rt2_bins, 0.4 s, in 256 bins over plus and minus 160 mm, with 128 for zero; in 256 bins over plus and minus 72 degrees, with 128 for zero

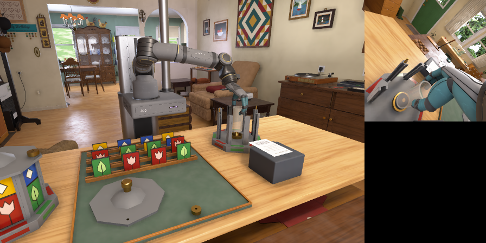R 488 282 141, 0 0 -100, 100 6 0, 35, tips 14 12 105, 18 59 105, 4 59 105. Base. Camera 1179 -257 381, -88 36 -32, 39 92 -2

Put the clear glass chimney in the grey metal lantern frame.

0 129 127 119 127 127 128 191 128 128 128 128 128 128 128 128 128 128 128 128
